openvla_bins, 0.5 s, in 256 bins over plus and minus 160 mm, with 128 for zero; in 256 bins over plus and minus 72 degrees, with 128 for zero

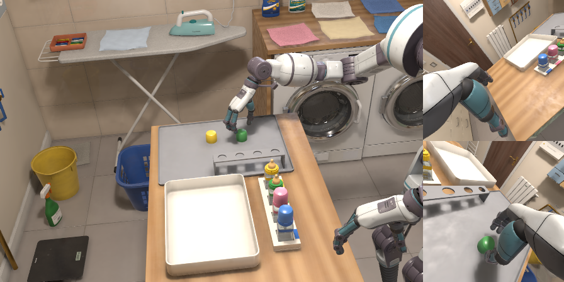R 127 -68 2056, 6 79 61, -83 38 -41, 60, tips 21 18 153, 34 98 154, 9 98 154. L 381 249 1154, 6 80 60, 99 3 -14, 119, tips 21 14 152, 30 -130 154, 6 -130 154. Base. Camera 1268, -6 -80 -60

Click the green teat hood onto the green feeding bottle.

128 144 140 128 128 127 129 128 128 128 128 128 128 128 128 128 128 128 128 128 128 128 255 128 128 128 128 128 128 128 128 128 128 128 128
